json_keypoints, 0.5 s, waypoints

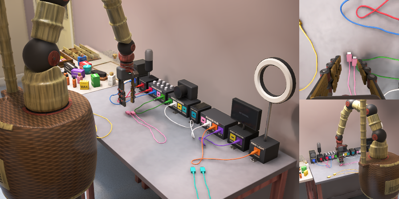R 520 178 877, 0 0 -100, 100 -6 0, 44. Base. Camera -467 -1245 1697, 56 71 -43, 78 -62 0
{"arm": {"points": [519.8, 178.2, 997.1, 487.4, 180.0, 877.2, 551.7, 176.4, 877.0]}, "base": [0.0, 0.0, 0.000]}

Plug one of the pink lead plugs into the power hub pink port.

{"arm": {"points": [518.7, 192.0, 944.8, 493.5, 193.6, 824.8, 543.5, 190.7, 824.7]}, "base": [-0.1, 0.0, 0.000]}
